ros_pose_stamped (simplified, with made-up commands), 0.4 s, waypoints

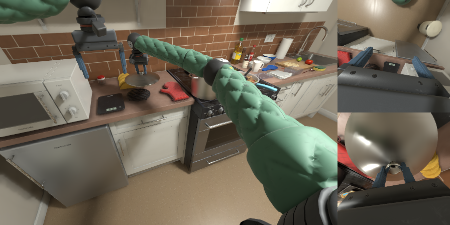R 1067 -184 1097, 23 -11 -97, 42 91 -1, 40. L 642 7 1280, 0 0 -100, 0 100 0, 110. Camera 149 -31 1456, 74 -28 -61, -36 -93 0
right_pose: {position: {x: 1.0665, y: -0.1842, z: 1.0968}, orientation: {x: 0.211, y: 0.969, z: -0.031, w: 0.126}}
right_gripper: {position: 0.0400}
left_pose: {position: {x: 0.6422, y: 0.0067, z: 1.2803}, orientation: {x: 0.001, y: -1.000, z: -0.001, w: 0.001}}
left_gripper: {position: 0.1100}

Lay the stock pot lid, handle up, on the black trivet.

right_pose: {position: {x: 1.0745, y: -0.1510, z: 1.0680}, orientation: {x: 0.211, y: 0.969, z: -0.027, w: 0.126}}
right_gripper: {position: 0.0302}
left_pose: {position: {x: 0.6419, y: 0.0076, z: 1.2803}, orientation: {x: 0.000, y: -1.000, z: -0.001, w: 0.001}}
